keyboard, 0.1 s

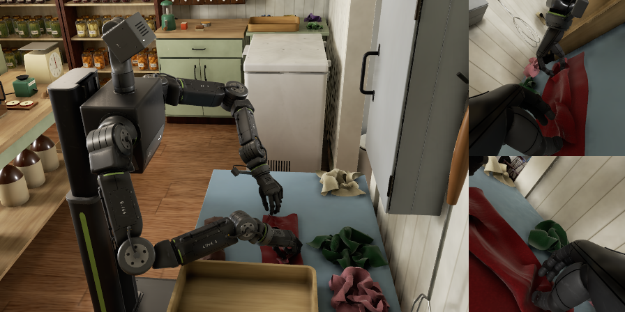R 135 897 1054, 27 96 6, 93 -28 22, 20, tips 13 23 104, 20 55 105, 6 56 105, -8 33 55, -18 33 50. L 93 868 1242, 9 98 -16, -50 18 84, 23, tips 13 -22 104, 20 -57 105, 5 -58 105, -8 -34 56, -18 -33 50. Base. Camera 1675, -1 47 88, 100 3 0

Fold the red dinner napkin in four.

L> a1 f4 s3 k1 e1 x2
